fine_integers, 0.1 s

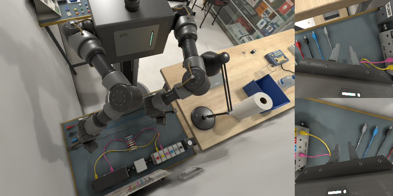R 504 -394 72, 20 -25 -95, -85 -52 -4, 26. L 477 103 73, 12 41 -90, 91 -42 -7, 26. Base. Camera 645 -186 1020, -33 22 -92, 32 94 11
50378,-39430,7240,25973,-14628,4589,2590,47744,10349,7322,-23783,-14997,-4715,2590,0,0,0

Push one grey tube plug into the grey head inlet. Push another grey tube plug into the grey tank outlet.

47787,-41658,6516,23438,-17520,4091,2590,44909,12613,6490,-21447,-18048,-4417,2590,19,0,3
